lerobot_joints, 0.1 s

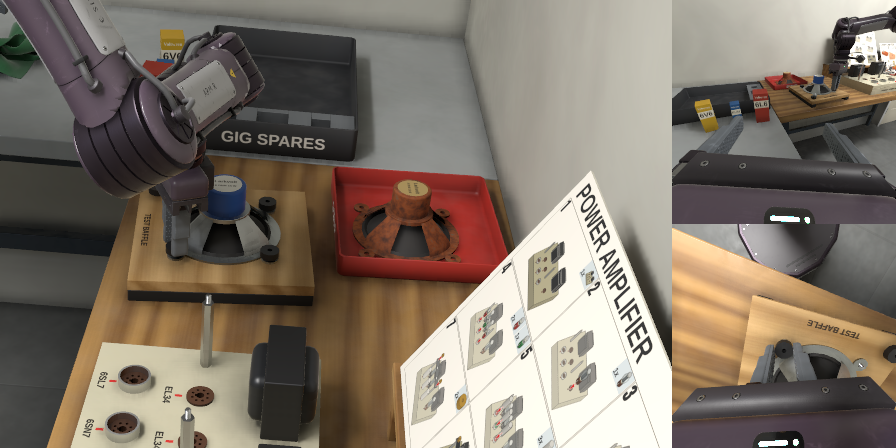R joints 9 38 -35 98 -78 -53 135, 345 -205 60, 0 0 -100, 38 92 0, 24. L joints 12 68 -62 66 8 73 -139, 407 350 162, 38 -91 -15, -93 -37 -8, 110. Torso joints 903. Base. Camera -425 -1094 840, 66 53 -53, 67 -73 10
{"right_j1.pos": 8.6, "right_j2.pos": 38.2, "right_j3.pos": -35.1, "right_j4.pos": 97.6, "right_j5.pos": -78.1, "right_j6.pos": -53.2, "right_j7.pos": 135.4, "right_grip.pos": 22, "left_j1.pos": 11.9, "left_j2.pos": 67.6, "left_j3.pos": -62.5, "left_j4.pos": 66.3, "left_j5.pos": 8.2, "left_j6.pos": 72.8, "left_j7.pos": -139.3, "left_grip.pos": 100, "t1.pos": 903.1, "forward.pos": 0.0, "left.pos": 0.0, "turn_left.pos": 0.0}

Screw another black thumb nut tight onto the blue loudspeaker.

{"right_j1.pos": 8.7, "right_j2.pos": 38.2, "right_j3.pos": -35.3, "right_j4.pos": 97.5, "right_j5.pos": -78.0, "right_j6.pos": -53.3, "right_j7.pos": 135.3, "right_grip.pos": 36, "left_j1.pos": 11.9, "left_j2.pos": 67.6, "left_j3.pos": -62.5, "left_j4.pos": 66.3, "left_j5.pos": 8.2, "left_j6.pos": 72.8, "left_j7.pos": -139.3, "left_grip.pos": 100, "t1.pos": 903.0, "forward.pos": 0.0, "left.pos": 0.0, "turn_left.pos": 0.0}
